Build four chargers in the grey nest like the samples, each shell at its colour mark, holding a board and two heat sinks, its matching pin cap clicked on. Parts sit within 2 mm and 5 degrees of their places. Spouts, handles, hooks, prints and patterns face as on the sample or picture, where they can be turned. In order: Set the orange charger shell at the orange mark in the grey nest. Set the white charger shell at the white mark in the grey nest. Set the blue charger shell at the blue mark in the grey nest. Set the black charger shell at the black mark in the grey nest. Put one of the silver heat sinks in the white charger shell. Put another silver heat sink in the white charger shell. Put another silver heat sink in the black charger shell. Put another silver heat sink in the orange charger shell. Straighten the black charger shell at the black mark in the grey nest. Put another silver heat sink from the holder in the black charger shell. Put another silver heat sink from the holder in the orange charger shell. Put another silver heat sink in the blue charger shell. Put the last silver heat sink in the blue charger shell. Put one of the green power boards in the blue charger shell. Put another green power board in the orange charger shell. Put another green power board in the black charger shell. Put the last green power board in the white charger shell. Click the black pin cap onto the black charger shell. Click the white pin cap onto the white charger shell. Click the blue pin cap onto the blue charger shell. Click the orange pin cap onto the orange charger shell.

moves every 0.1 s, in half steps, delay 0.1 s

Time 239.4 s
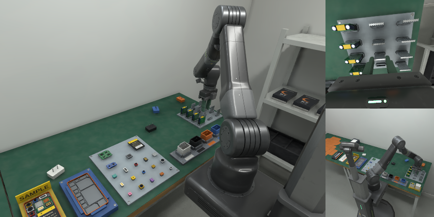C529 R573649519500600500575500566032e563520459

hold
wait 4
R501488497
R499474494
R493452481
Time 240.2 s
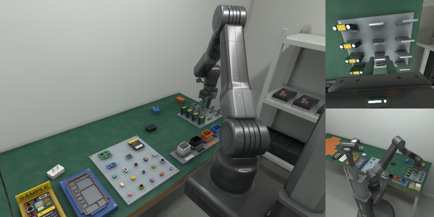C529 R573647519500600500575500566032e563520459

R485440465
R475446439
R466462416
R459476405
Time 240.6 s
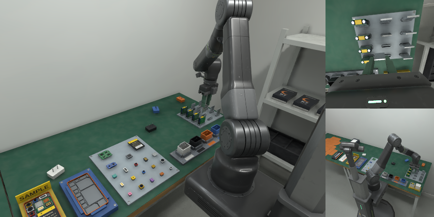C529 R569637509500600500575500566032e562511449

R458486403
R460492402
R460494402
R459496400
